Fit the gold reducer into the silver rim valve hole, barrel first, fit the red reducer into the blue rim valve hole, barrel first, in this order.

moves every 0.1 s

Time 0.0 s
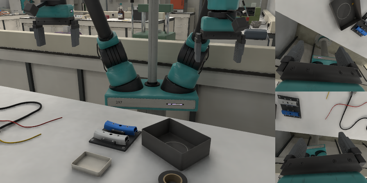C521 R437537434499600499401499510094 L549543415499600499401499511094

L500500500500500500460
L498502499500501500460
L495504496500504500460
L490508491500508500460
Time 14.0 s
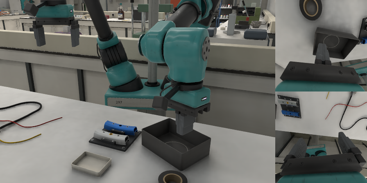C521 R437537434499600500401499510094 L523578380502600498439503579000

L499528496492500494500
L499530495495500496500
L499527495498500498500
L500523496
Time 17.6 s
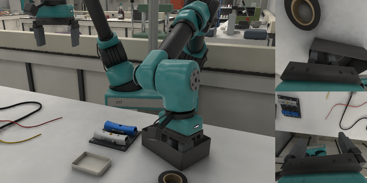C521 R437537434499600500401499510094 L521595378506600493439509579020

L500500500
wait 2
L501502498500500500497
L501505497
L501507498
L500506500
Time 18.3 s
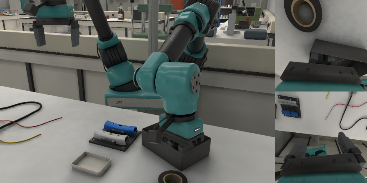C521 R437537434499600500401499510094 L521597378506600493439509579017

L500504500
hold
L500500500500500500497
hold
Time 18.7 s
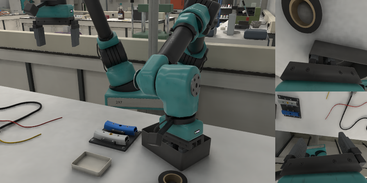C521 R437537434499600500401499510094 L521598378506600493439509579014

L500500500500500500497
hold
L500500500500500500497
hold
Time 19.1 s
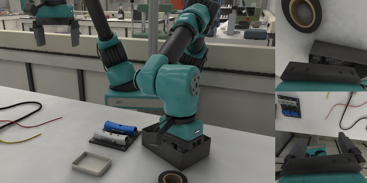C521 R437537434499600500401499510094 L521598378506600493439509579009

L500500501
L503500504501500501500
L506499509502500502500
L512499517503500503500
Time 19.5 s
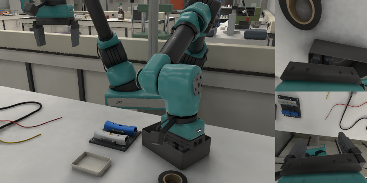C521 R437537434499600500401499510094 L523598379504600495439507579009

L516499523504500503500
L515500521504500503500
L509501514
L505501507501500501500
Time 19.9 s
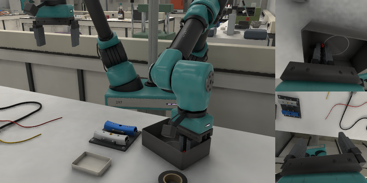C521 R437537434499600500401499510094 L528598387501600499439501579009

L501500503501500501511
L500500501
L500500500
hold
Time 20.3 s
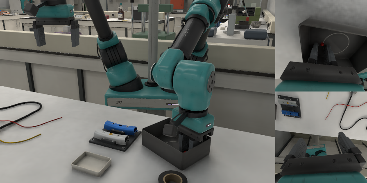C521 R437537434499600500401499510094 L529598389500600500439500579020

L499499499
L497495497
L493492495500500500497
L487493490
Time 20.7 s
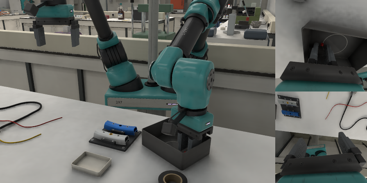C521 R437537434499600500401499510094 L527596387499600500439500579017

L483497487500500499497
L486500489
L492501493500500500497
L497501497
